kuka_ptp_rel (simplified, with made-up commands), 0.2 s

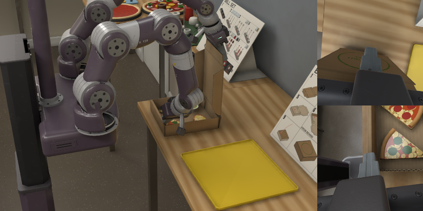R joints -7 22 49 95 71 48 -151, 341 1 1009, -16 68 -71, 99 10 -13, 0. L joints -14 37 -4 87 -7 40 18, 590 78 1187, 36 0 -93, -1 -100 0, 0. Torso joints 836. Base. Camera -118 -1418 1896, 25 84 -49, 96 -30 -1

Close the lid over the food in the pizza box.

L: PTP_REL {A1 -0.10, A2 -0.95, A3 0.30, A4 1.27, A5 1.32, A6 1.87, A7 -1.34}
L: GRIP(0.3)
